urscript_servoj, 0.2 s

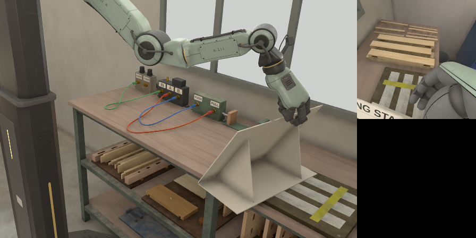R joints 67 43 65 6 -80 45, 434 -658 297, 47 22 -86, -16 -93 -33, 32, tips 19 31 149, 31 82 150, 8 81 150, -13 49 80. Torso joints 835. Base. Camera -524 -1090 694, 66 63 -40, 70 -71 5
servoj([1.1704, 0.7455, 1.1368, 0.1094, -1.4005, 0.7844])
rq_move(185)
set_thumb([0.019, 0.031, 0.149])
set_index([0.031, 0.082, 0.150])
set_middle([0.008, 0.081, 0.150])
set_ring([-0.013, 0.049, 0.080])
set_torso([0.835])
set_base([0.000, 0.000, 0.0000])

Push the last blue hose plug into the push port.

servoj([1.1599, 0.7103, 1.1451, 0.1034, -1.3801, 0.7918])
set_thumb([0.020, 0.031, 0.149])
set_index([0.031, 0.081, 0.150])
set_base([0.000, 0.000, 0.0002])
